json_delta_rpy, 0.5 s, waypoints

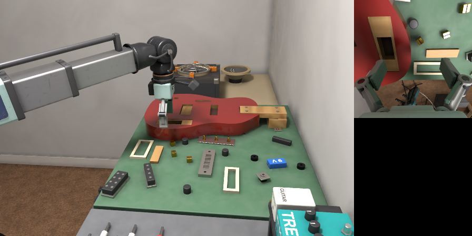R 556 -514 84, 0 0 -100, -100 -2 0, 96. Base. Camera -322 -708 526, 88 16 -44, 16 -99 -5

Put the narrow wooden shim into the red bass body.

{"arm": {"position": {"x": -80.5, "y": 20.9, "z": -42.8}, "rotation": {"roll": 0.0, "pitch": 0.0, "yaw": -0.8}}}
